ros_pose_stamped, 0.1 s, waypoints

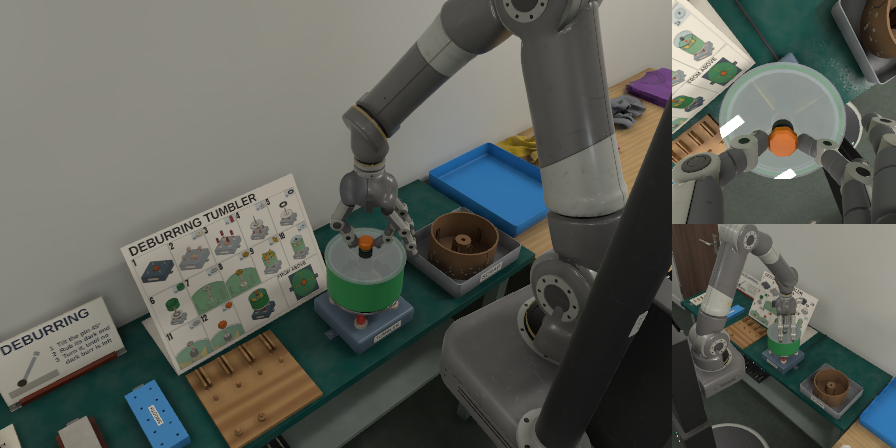R 490 86 1042, 0 0 -100, -52 -85 0, 30, tips 0 -29 175, 30 95 176, 0 24 177, -30 95 176. Base. Camera -245 574 1812, 67 -38 -64, -50 -87 -1
pose: {position: {x: 0.4898, y: 0.0862, z: 1.0417}, orientation: {x: 0.963, y: -0.270, z: 0.001, w: 0.001}}
gripper: {position: 0.0296}
thumb: {thumb_x: 0.0000, thumb_y: -0.0288, thumb_z: 0.1755}
index: {index_x: 0.0303, index_y: 0.0950, index_z: 0.1765}
middle: {middle_x: 0.0000, middle_y: 0.0241, middle_z: 0.1773}
ring: {ring_x: -0.0303, ring_y: 0.0950, ring_z: 0.1764}
base: {forward: 0.0000, left: 0.0000, turn_left: 0.000}

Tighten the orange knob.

pose: {position: {x: 0.4901, y: 0.0855, z: 1.0422}, orientation: {x: 0.960, y: -0.279, z: 0.000, w: 0.001}}
gripper: {position: 0.0322}
thumb: {thumb_x: 0.0000, thumb_y: -0.0308, thumb_z: 0.1755}
index: {index_x: 0.0303, index_y: 0.0946, index_z: 0.1767}
middle: {middle_x: 0.0000, middle_y: 0.0261, middle_z: 0.1773}
ring: {ring_x: -0.0303, ring_y: 0.0946, ring_z: 0.1766}
base: {forward: 0.0009, left: 0.0000, turn_left: -0.001}
